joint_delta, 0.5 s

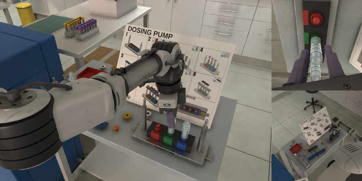R joints 91 98 -97 89 89 -80 71, 632 -451 100, 4 -16 -99, 96 30 -1, 29. Torso joints 684. Base. Camera 167 -597 579, 68 41 -61, 50 -86 -1

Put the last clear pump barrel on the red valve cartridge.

R502523530504520469490507
